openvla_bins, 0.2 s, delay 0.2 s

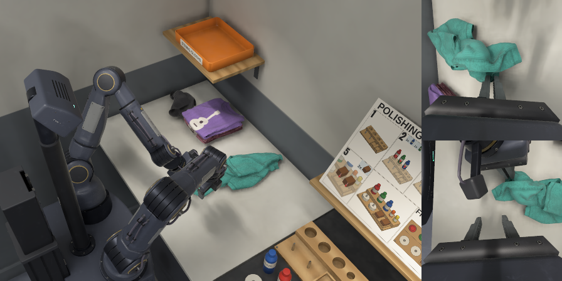R -14 178 1631, -10 54 84, 67 -59 45, 46. L -56 138 1780, 50 40 77, -67 74 5, 7. Base. Camera 1404, 3 -70 -72

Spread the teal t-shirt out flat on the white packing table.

128 128 128 128 128 128 106 129 127 128 128 128 128 0 128 128 128
